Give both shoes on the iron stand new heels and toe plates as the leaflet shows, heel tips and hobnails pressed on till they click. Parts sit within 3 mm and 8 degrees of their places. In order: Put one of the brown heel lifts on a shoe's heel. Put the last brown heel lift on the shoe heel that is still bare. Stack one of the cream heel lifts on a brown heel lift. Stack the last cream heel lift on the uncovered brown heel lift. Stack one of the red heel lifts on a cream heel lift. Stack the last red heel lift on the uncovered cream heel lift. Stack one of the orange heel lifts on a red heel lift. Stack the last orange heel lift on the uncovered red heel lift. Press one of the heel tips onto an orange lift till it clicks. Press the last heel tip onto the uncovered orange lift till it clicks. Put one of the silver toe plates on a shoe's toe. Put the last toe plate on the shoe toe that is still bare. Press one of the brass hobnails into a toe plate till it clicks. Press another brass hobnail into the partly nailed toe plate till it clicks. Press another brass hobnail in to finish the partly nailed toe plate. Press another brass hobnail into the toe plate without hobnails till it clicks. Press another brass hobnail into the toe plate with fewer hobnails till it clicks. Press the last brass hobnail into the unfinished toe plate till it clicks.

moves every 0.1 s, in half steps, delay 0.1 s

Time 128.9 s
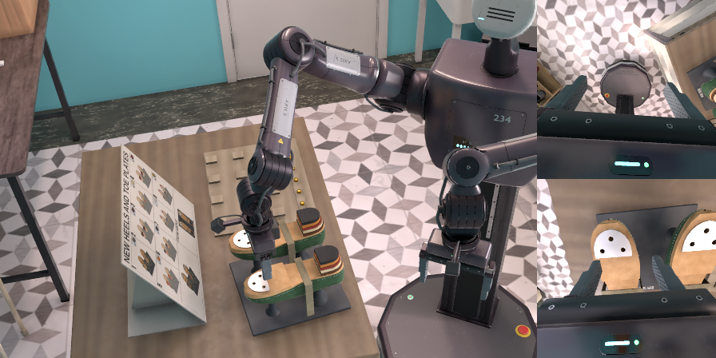C542 R475810526499600500473500596072e499711592 L572783479500600500410500543110e645703502

R513478605
R513486605e493516598
R513492605502500500460e497524596
R513496605e516508589
R515500605e532490582
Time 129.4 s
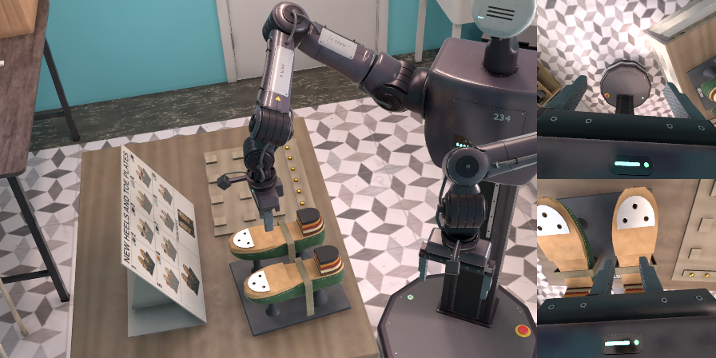C542 R478805555500600499473501596032e498712622 L572783479500600500410500543110e644703502

R517502607e541486577
R521508608e547486573
R523516606e554484564
R525530598
R530544588
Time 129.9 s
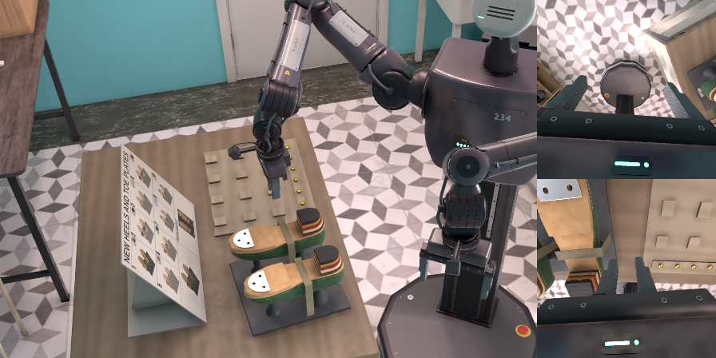C542 R483809583500600499473501596024e511709645 L572783479500600500410500543110e644703502

R535560575
R540572563
R540578555
R541580551
R537576547
